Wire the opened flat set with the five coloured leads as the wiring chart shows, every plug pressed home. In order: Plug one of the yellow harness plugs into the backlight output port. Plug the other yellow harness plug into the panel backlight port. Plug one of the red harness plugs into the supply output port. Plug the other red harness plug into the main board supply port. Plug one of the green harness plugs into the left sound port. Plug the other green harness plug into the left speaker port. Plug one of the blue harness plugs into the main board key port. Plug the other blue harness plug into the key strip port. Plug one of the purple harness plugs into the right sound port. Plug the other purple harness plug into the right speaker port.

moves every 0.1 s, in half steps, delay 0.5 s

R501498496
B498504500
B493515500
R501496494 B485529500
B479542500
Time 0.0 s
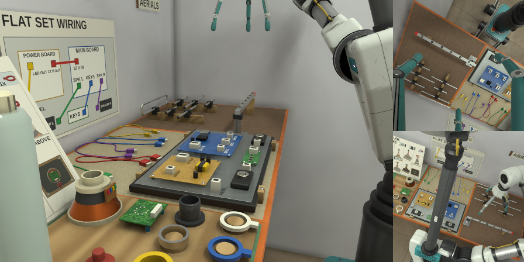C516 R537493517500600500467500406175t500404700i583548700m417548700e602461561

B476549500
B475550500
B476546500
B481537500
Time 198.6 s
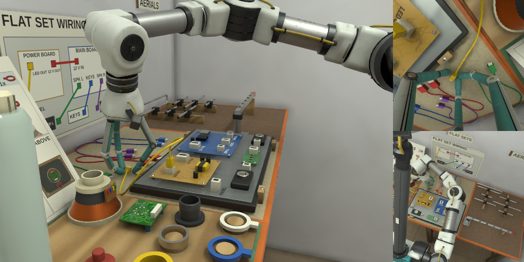C516 R458572418489596527401489500012t500476700i506503699m494503699e527488463

hold
Ri497499500
Ri498499499
hold
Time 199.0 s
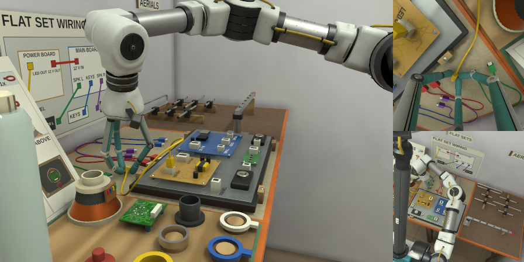C516 R458572418489596527401489500009t500481702i506503699m494503699e527488462

Ri500499499
hold
Ri500499500
hold
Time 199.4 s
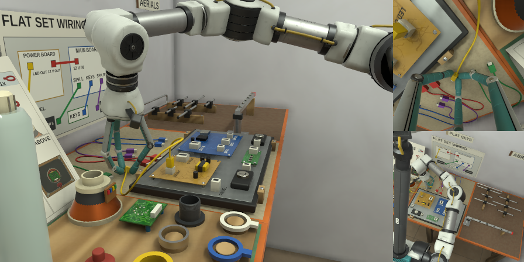C516 R458572418489596527401489500009t500481702i505503700m494503700e527488462

Ri499500500
Ri499500499
Ri499499499
Ri499499499
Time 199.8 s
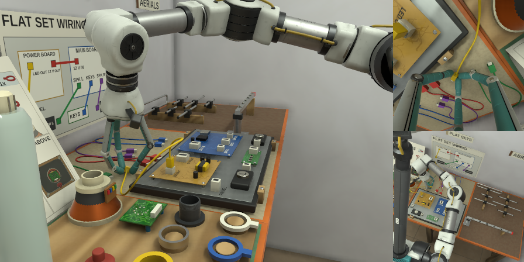C516 R458572418489596527401489500009t500481702i506503700m494503700e527488462

hold
Ri500499500
R500498500
R500496500
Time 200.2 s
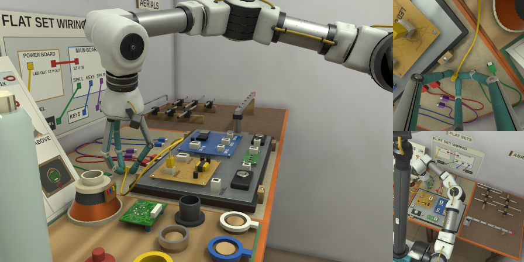C516 R458572418489596527401489500009t500481702i506504700m494503700e527488462

Ri499500500
hold
Ri498500500
Rt500502501i499500500
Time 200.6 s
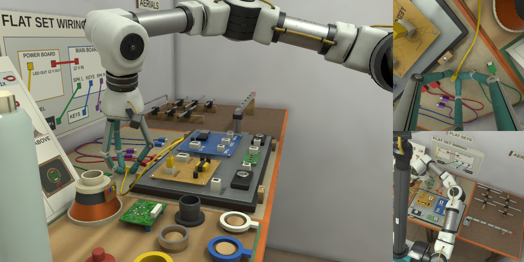C516 R458572418489596527401489500009t500481702i506503699m494503700e527488462

hold
Rt500502500
Ri500499500
Rt500520495
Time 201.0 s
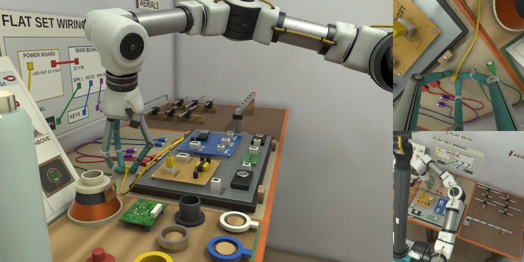C516 R458572418489596527401489500009t500480702i506504700m494503700e527487463

Rt500522493i500499499
Rt500522492i499497498
Ri498491497m501492499
Rt500517493i497484497m501485498
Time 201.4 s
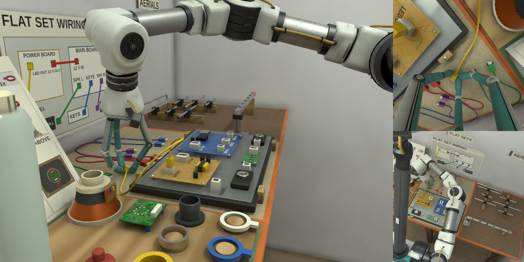C516 R458572418489596527401489500009t500481703i506504700m494503700e527487463

Rt500515493i496480495m502481496
Rt500515493i493478495m504480495
hold
hold
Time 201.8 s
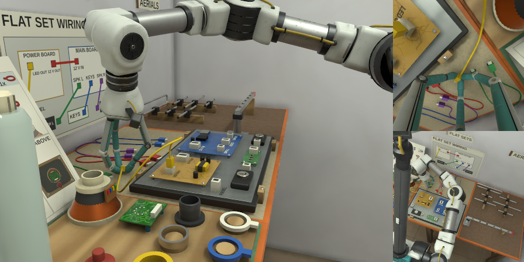C516 R458572418489596527401489500009t500491700i507510700m494510700e527487463

hold
R502478499
R503456497500502502500
R510424494499514510500e514454502
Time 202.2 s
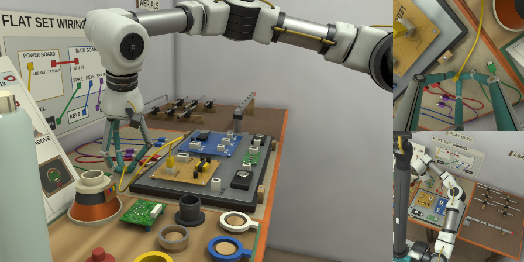C516 R458572418489596527401489500006t500486701i506504700m494504700e527487463

R521402491499528520500
R539394485496544532500
R554400481491554541500
R571416475488560546500
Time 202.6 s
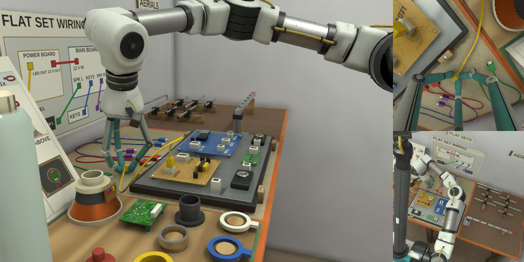C516 R458570418489596527401489500006t500485701i505503700m494503700e527487463

R580432471486562548500
R585446468483562549500
R585456466479562548500
R586466464475562549500
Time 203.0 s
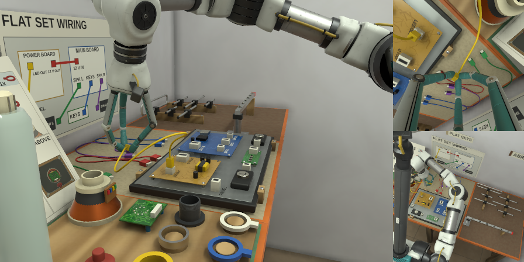C516 R461556417482594528404478515006t500485701i505503700m494503700e531478464

R587474460473560549500e536442489
R587484458471560550500
R588492455469558550500
R587502452465556549500
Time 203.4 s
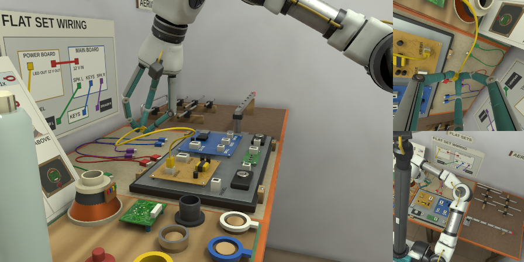C516 R472545413467590529423456547006t500485701i505503700m494503700e538465468

R585510450462554550500
R584518445458552549500
R585526443458550551500e492490419
R586540440454548550500e473518406
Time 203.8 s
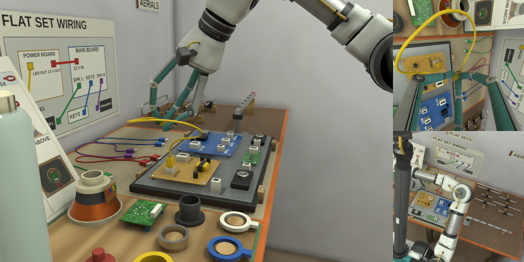C516 R484541407452583529456449574006t500485701i505503700m494503700e544455467

R583554441455544548500e467532388
R566568453461536539500
R545574468470526529500
R525556484481516518500
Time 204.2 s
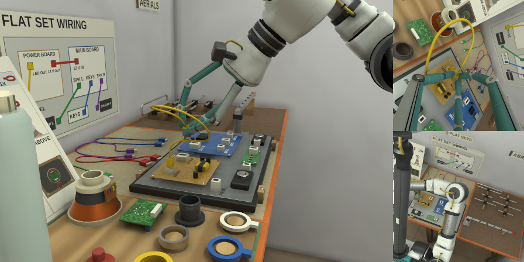C516 R497542399439574529493459591006t500485701i505503700m494503700e547449459

hold
R505512495
hold
hold
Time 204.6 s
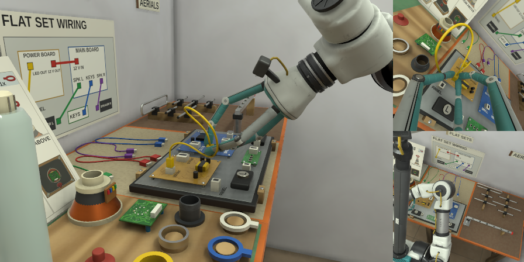C516 R508550391429564528522482596006t500485701i505503700m494503700e543451442

hold
R502502499497502497500
R505506497495502497500
R504508499
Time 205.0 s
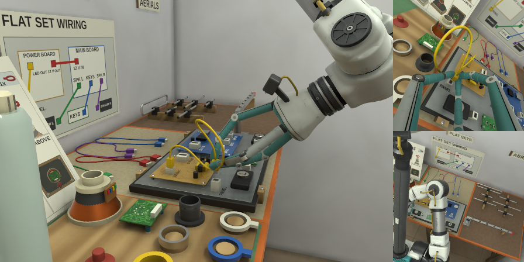C516 R510556390426561528528490595006t500485701i505503700m494503700e541455435

R502510500
R500508502
R500506502
R500506500500500498500
R500504500
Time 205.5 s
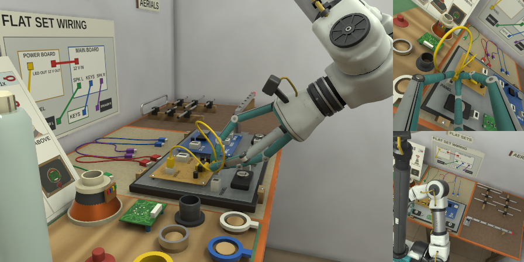C516 R510556390427563528528491595006t500485701i505503700m494503700e540456435

R500504500
R500504498500500500500
R500502498
hold
